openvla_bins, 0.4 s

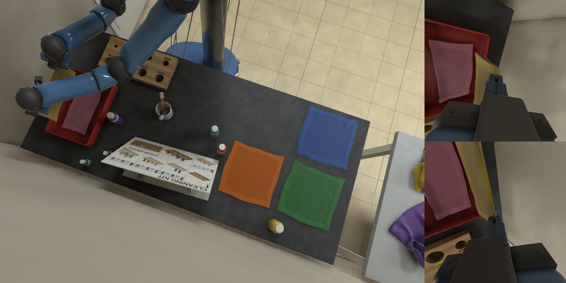R -656 -328 1064, -47 0 88, -83 -34 -44, 4. L -716 -141 1031, -47 0 88, -83 -34 -44, 5. Base. Camera 1188, 0 -18 -98

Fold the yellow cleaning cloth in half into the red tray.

128 128 128 128 128 128 0 128 128 128 128 128 128 0 128 128 128
